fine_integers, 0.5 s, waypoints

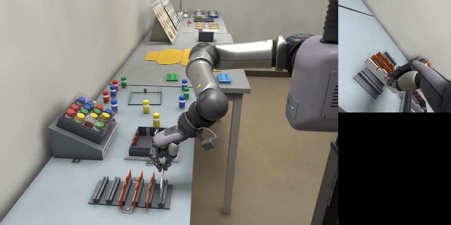R 442 119 78, 9 -1 -100, 100 0 9, 0, tips 13 35 105, 21 44 105, 6 45 105, -8 34 50. Base. Camera 367 752 533, 9 -90 -43, -100 -9 0
44235,11913,7835,21755,21663,930,0,1252,3467,10474,2055,4433,10519,568,4519,10519,-844,3370,5034,0,0,0

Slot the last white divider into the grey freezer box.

48452,521,9548,21819,21725,921,0,1343,4452,10055,1902,3963,10336,516,4063,10297,-844,3474,4734,0,3,0
